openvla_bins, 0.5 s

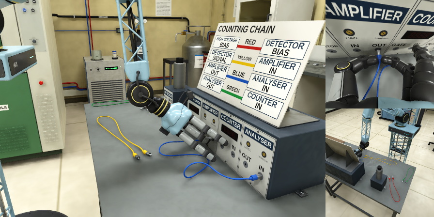R 146 105 800, 79 56 25, 18 19 -97, 6, tips 0 -16 157, 30 95 176, 0 13 161, -30 96 176. Camera 418, 0 -94 -33

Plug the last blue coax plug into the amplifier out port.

134 127 130 128 128 128 0 128 128 128 128 128 128 128 128 128 128 126 129
